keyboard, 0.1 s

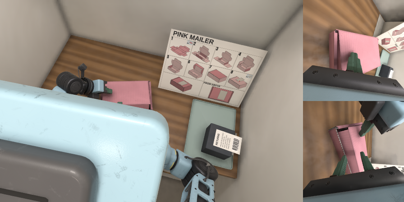R -80 785 342, -4 66 75, -4 -75 66, 41. L -137 808 440, 55 78 29, 83 -54 -11, 0. Base. Camera 915, 6 90 44, 100 -6 0

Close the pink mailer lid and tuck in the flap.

L> f6 s1
